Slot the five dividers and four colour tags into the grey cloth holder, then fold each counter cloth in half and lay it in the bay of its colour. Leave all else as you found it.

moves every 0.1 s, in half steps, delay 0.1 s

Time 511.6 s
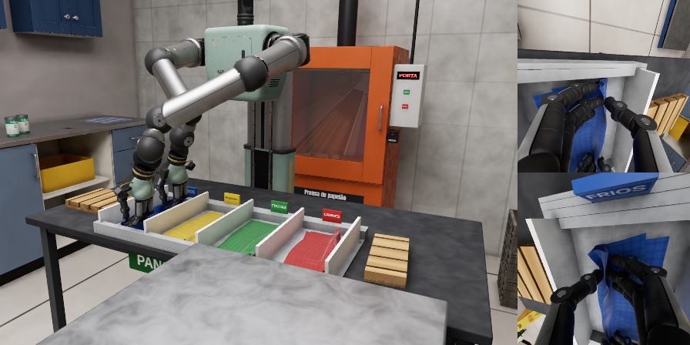C515 R425608567475596512586528458001t500491645i523520647m500509647r477520647e411496611 L408608527466593516417462540000t500510645i523480647m500492646r477480646e491504546

R499498502487498485500 L500500504487498480500
R502498501487500485500 L503502504487498480500
R501498503487500485500 L504502502487500480500
R501498503489500486500 L501502503487500480500
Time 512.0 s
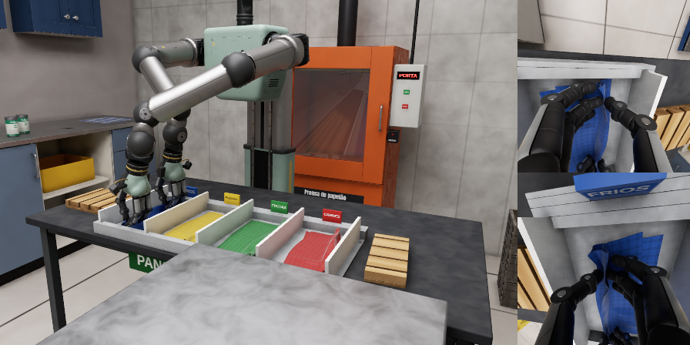C515 R425608567484599504589516457001t500491644i523520647m500509647r477520647e402495614 L408609527478597509412477542000t500510645i523480647m500492646r477480646e485502550

R499500502489500486500 L500500504487498480500
R499500502487500485500 L502500505487498480500
R501500503487498485500 L503502504487500480500
R501500503487498485500 L505504504487500480500
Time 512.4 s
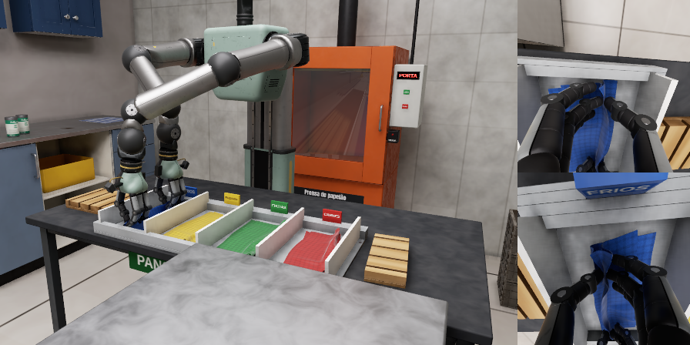C515 R425608567495600495590502457001t500491644i523520647m500509647r477520647e392495619 L409609527492600500410493543000t500509645i523480647m500491647r477480646e474502558

R501500503490500489500 L502500505490500484500
R500500504496500494500
hold
R503498499
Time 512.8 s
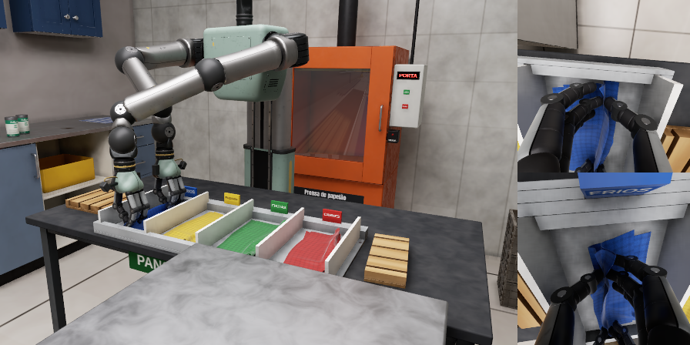C515 R425608567503599488590492458001t500491644i523520647m500509647r477520647e386495624 L408610527503600494410506543000t500509645i523480647m500491647r477480646e464506570

hold
hold
L506496505
L509496504
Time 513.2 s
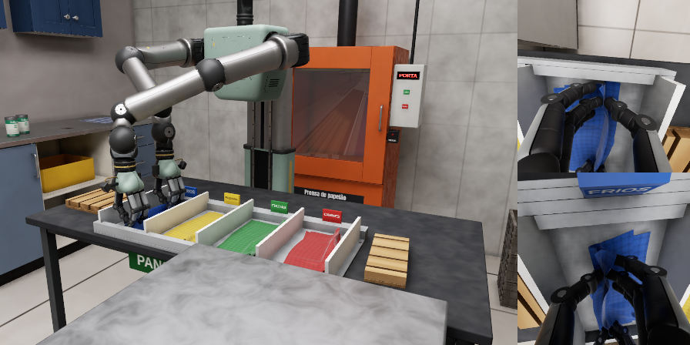C515 R426608567504599489590492458001t500491644i523520647m500509647r477520647e386495624 L408610526503600494410506543000t500509645i523480647m500491647r477480646e464506570

R502500501
L509496504
hold
hold
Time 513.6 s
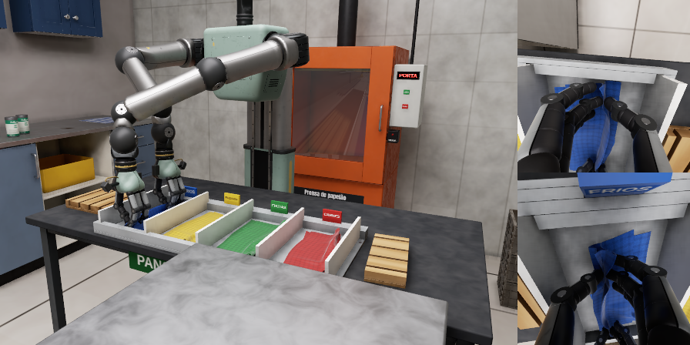C515 R426609567504599489590492458001t500491644i523520647m500509647r477520647e386496623 L409610527503600493410506543000t500509645i523480647m500491647r477480646e465505568

L505498504
Ri500506500r500506500
hold
Ri500506500r500506500
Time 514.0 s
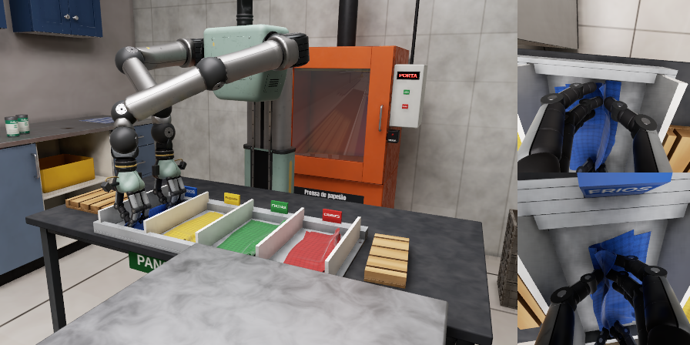C515 R426609567504599489590492458001t500491644i523521647m500509647r477521647e386496623 L409610527503600493410506543000t500509645i523480647m500491647r477480646e465505568

R502498501i500506500r500507500
Ri500506500r500507500
Ri500507500r500507500
Ri500507500r500507500
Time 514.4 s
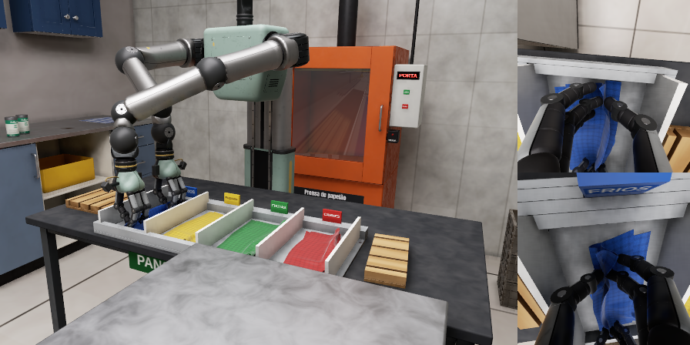C515 R426608567504599489590492458001t500491644i523529647m500509647r477529647e386496623 L409610527503600493410506543000t500509645i523480647m500491647r477480646e465505568

Rr500507500
hold
hold
Rr500501500 Lr500493500
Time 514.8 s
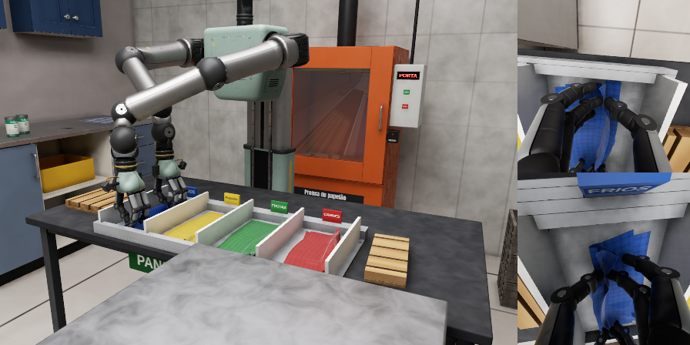C515 R426608567504599489590492458001t500491644i523535647m500509647r477537647e386496623 L409610527503600493410506543000t500509645i523480647m500491647r477480646e465505568

Lr500492501
Lr500491501
Lr500491501
Lr500492500
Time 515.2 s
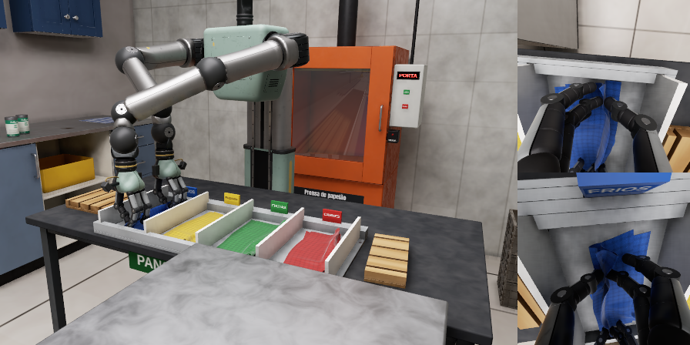C515 R426608567504599489590492458001t500491644i523535647m500509647r477538647e386496623 L409610527503600493410506543000t500509645i523480647m500491647r477473647e465505568

Lr500493500
Lr500493500
Lr500493500
Lr500493499
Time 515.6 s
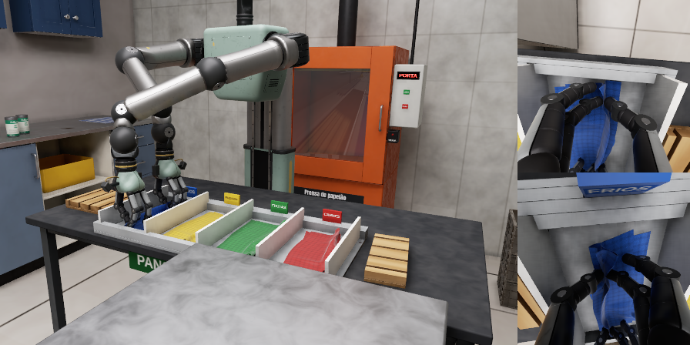C515 R426608567504599489590492458001t500491644i523535647m500509647r477538647e386496623 L409610527503600493410506543000t500509645i523480647m500491647r477464647e465505568

Lr500494499
hold
hold
R501502503 L505502504
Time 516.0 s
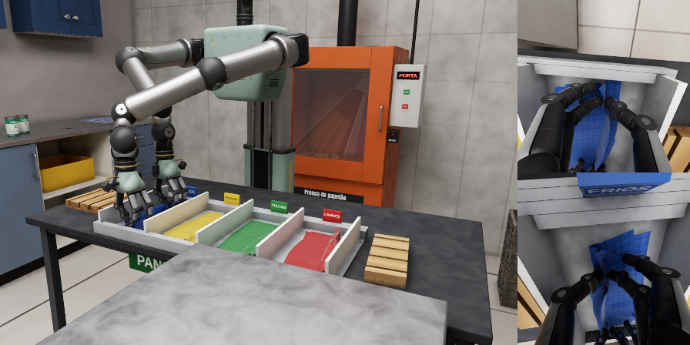C515 R426608567504599489590492458001t500491644i523535647m500509647r477538647e386496623 L409610527503600493410506543000t500509645i523480647m500491647r477457647e465505568

R501506503 L505506504
R501508503 L506508505
R502508501 L505506503
R502508501e506502496 L505506503
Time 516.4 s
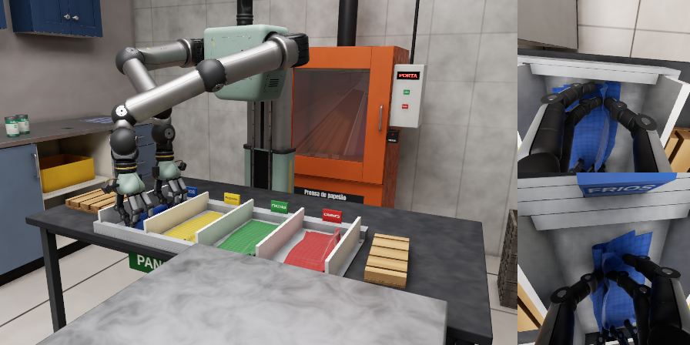C515 R426610567504599489590492458001t500491644i523535647m500509647r477538647e386497623 L409611527503600494410506543000t500509645i523480647m500491647r477456646e464507569

R501508503 L505506504
L506504505
hold
hold
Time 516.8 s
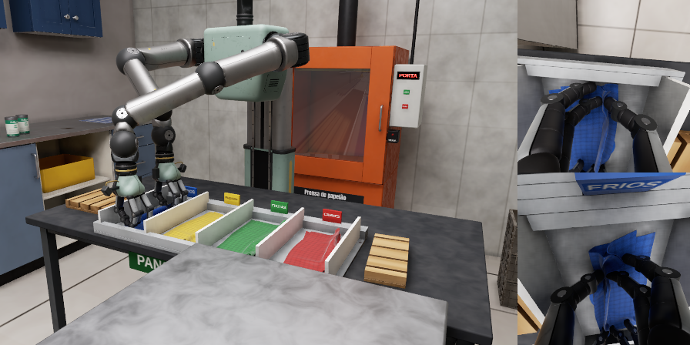C515 R426611567503599489590492458001t500491644i523535647m500510647r477538647e387497623 L409613527503600493410506543000t500509644i523480647m500491647r477456646e463509571

hold
Ri500510500m500504499r500510500
hold
Ri500510500m500504499r500510500
Ri500509500m500505500r500507500
